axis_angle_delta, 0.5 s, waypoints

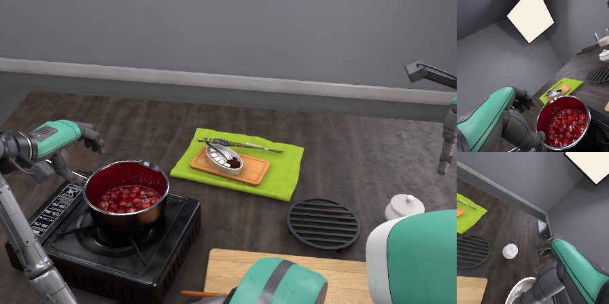R 542 65 351, 0 0 -100, 100 0 0, 96, tips 15 -12 123, 21 106 124, 4 106 125, -13 107 122, -28 104 102. L 283 656 271, 45 -9 -89, -89 4 -45, 54, tips 15 -13 125, 21 -82 125, 4 -82 125, -12 -83 122, -27 -85 109. Camera -246 125 831, 73 34 -59, 44 -90 4

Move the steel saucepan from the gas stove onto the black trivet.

right position: 0.0 0.0 0.0
left position: -0.5 7.0 -6.0; rotation: -0.14 -0.98 -0.15 12.7; gripper: 5.5; thumb: 0.0 0.2 0.0; index: 0.0 0.0 0.0; middle: 0.0 -0.1 0.0; ring: 0.0 0.1 0.0; little: 0.0 0.0 0.0
